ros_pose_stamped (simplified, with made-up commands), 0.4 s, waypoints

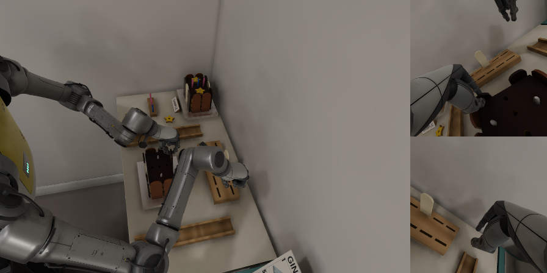R 716 -188 193, 0 0 -100, 98 -20 0, 9, tips 16 33 134, 16 69 136, 7 47 80, -11 43 71. L 582 75 139, 6 -2 -100, -98 17 -7, 0, tips 17 -40 133, 18 -61 134, 7 -49 68, -11 -47 60. Base. Camera 314 -623 1105, 34 56 -75, 90 -44 8
right_pose: {position: {x: 0.7157, y: -0.1885, z: 0.1933}, orientation: {x: 0.776, y: 0.631, z: -0.002, w: 0.000}}
right_gripper: {position: 0.0092}
right_thumb: {thumb_x: 0.0156, thumb_y: 0.0328, thumb_z: 0.1341}
right_index: {index_x: 0.0163, index_y: 0.0689, index_z: 0.1356}
right_middle: {middle_x: 0.0066, middle_y: 0.0473, middle_z: 0.0803}
right_ring: {ring_x: -0.0109, ring_y: 0.0434, ring_z: 0.0709}
left_pose: {position: {x: 0.5818, y: 0.0753, z: 0.1387}, orientation: {x: -0.643, y: 0.765, z: -0.028, w: 0.018}}
left_gripper: {position: 0.0000}
left_thumb: {thumb_x: 0.0169, thumb_y: -0.0402, thumb_z: 0.1332}
left_index: {index_x: 0.0180, index_y: -0.0610, index_z: 0.1343}
left_middle: {middle_x: 0.0066, middle_y: -0.0485, middle_z: 0.0676}
left_ring: {ring_x: -0.0107, ring_y: -0.0471, ring_z: 0.0600}
base: {forward: 0.0000, left: 0.0000, turn_left: 0.000}

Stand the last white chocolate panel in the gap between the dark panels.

right_pose: {position: {x: 0.7160, y: -0.1886, z: 0.1931}, orientation: {x: 0.776, y: 0.631, z: -0.001, w: 0.000}}
right_gripper: {position: 0.0087}
right_thumb: {thumb_x: 0.0158, thumb_y: 0.0329, thumb_z: 0.1341}
right_index: {index_x: 0.0160, index_y: 0.0689, index_z: 0.1355}
right_middle: {middle_x: 0.0065, middle_y: 0.0473, middle_z: 0.0803}
right_ring: {ring_x: -0.0110, ring_y: 0.0432, ring_z: 0.0710}
left_pose: {position: {x: 0.5818, y: 0.0753, z: 0.1389}, orientation: {x: -0.643, y: 0.765, z: -0.028, w: 0.018}}
left_gripper: {position: 0.0035}
left_thumb: {thumb_x: 0.0158, thumb_y: -0.0360, thumb_z: 0.1339}
left_index: {index_x: 0.0170, index_y: -0.0643, index_z: 0.1353}
left_middle: {middle_x: 0.0066, middle_y: -0.0475, middle_z: 0.0726}
left_ring: {ring_x: -0.0107, ring_y: -0.0441, ring_z: 0.0661}
base: {forward: -0.0001, left: -0.0001, turn_left: 0.000}
